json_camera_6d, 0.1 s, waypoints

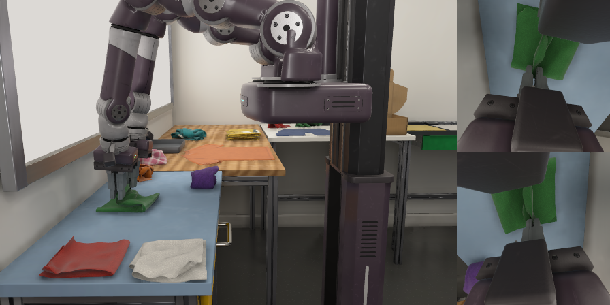R -273 85 1077, -7 100 4, -100 -8 4, 3. L -283 104 983, -6 93 37, 100 8 -4, 9. Base. Camera 1136, -1 -98 -19
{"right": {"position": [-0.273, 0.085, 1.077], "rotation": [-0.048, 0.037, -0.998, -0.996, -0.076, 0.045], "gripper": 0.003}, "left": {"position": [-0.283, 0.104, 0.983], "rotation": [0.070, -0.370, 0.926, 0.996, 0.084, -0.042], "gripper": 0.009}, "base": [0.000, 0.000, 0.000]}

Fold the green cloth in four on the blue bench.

{"right": {"position": [-0.273, 0.085, 1.077], "rotation": [-0.048, 0.036, -0.998, -0.996, -0.076, 0.045], "gripper": 0.003}, "left": {"position": [-0.283, 0.104, 0.983], "rotation": [0.068, -0.367, 0.928, 0.996, 0.079, -0.042], "gripper": 0.007}, "base": [0.000, 0.000, -0.001]}
